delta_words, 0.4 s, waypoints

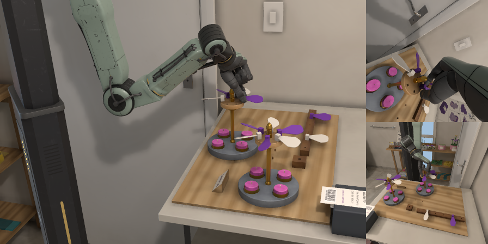R 158 570 1406, 40 91 -5, 17 -2 98, 7, tips 20 38 149, 21 74 150, 8 54 76, -13 51 68. Base. Camera 1622, -3 42 91, 100 6 0

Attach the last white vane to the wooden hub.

R right 13 up 21 close 2t499501500i500501500m500498510r500497511 B500500500
